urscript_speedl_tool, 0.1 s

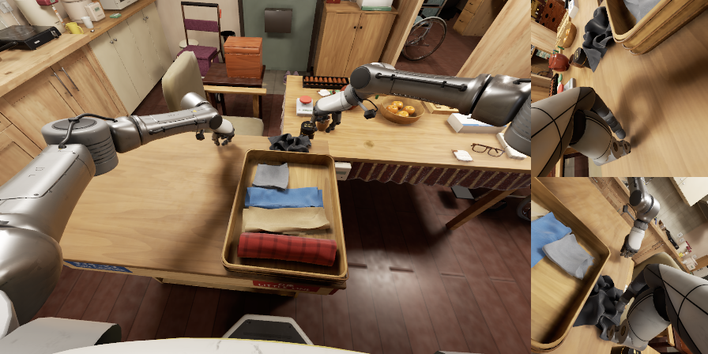R 200 486 615, 4 98 20, -98 0 20, 14, tips 15 29 134, 17 72 135, 7 47 81, -11 43 71. L -189 619 688, -33 91 26, -92 -25 -30, 0, tips 17 -39 134, 17 -62 136, 7 -47 81, -11 -43 72. Base. Camera 639, 0 78 63, 100 0 0

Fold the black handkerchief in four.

speedl(in_tool([0.000, 0.000, 0.000, 0.00, 0.00, 0.00]), a=5) # right
rq_move(220) # right
set_thumb([0.000, 0.000, 0.000]) # right
set_index([0.000, 0.000, 0.000]) # right
set_middle([0.000, 0.000, 0.000]) # right
set_ring([0.000, 0.000, 0.000]) # right
speedl(in_tool([-0.008, -0.030, -0.047, 0.03, 0.14, -0.07]), a=5) # left
rq_move(255) # left
set_thumb([0.000, 0.000, 0.000]) # left
set_index([0.000, 0.000, 0.000]) # left
set_middle([0.000, 0.000, 0.000]) # left
set_ring([0.000, 0.000, 0.000]) # left
set_base([0.000, 0.000, 0.00])
